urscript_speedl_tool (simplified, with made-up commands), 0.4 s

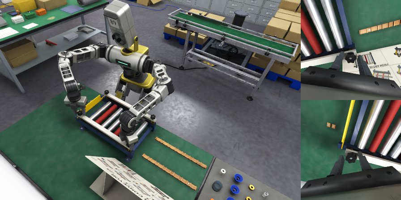R -379 858 722, -1 100 0, 100 1 -6, 42. L -68 858 519, 0 100 0, 49 0 -87, 42. Base. Camera 997, 3 71 70, 100 -5 0

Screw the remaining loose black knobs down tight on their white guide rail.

right: speedl(in_tool([0.000, 0.000, 0.000, 0.00, 0.00, 0.07]), a=5)
right: rq_move(249)
left: speedl(in_tool([0.000, 0.000, 0.000, 0.00, 0.00, 0.06]), a=5)
left: rq_move(250)
set_base([0.000, 0.000, 0.000])
